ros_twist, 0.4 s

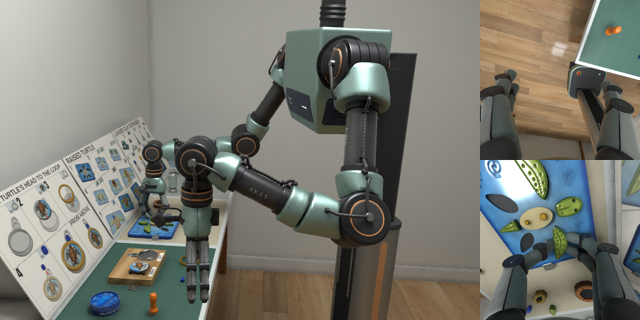R 526 -346 27, 0 0 -100, 89 -45 0, 16, tips 0 -17 145, 12 17 146, -12 17 146. L 409 344 187, 0 0 -100, 0 -100 0, 126, tips 0 75 145, 12 -74 147, -12 -74 147. Base. Camera 445 1086 615, -15 -96 -26, -99 14 4

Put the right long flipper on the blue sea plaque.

right_twist: {linear: {x: -0.001, y: 0.000, z: -0.001}, angular: {x: 0.00, y: 0.00, z: 0.00}}
right_gripper: {position: 0.017}
right_thumb: {thumb_x: 0.000, thumb_y: -0.024, thumb_z: 0.007}
right_index: {index_x: 0.000, index_y: 0.016, index_z: 0.005}
right_middle: {middle_x: 0.000, middle_y: 0.018, middle_z: 0.005}
left_twist: {linear: {x: 0.000, y: 0.000, z: 0.000}, angular: {x: 0.00, y: 0.00, z: 0.00}}
left_gripper: {position: 0.126}
left_thumb: {thumb_x: 0.000, thumb_y: 0.000, thumb_z: 0.000}
left_index: {index_x: 0.000, index_y: 0.000, index_z: 0.000}
left_middle: {middle_x: 0.000, middle_y: 0.000, middle_z: 0.000}
cmd_vel: {linear: {x: 0.000, y: 0.000}, angular: {z: 0.000}}
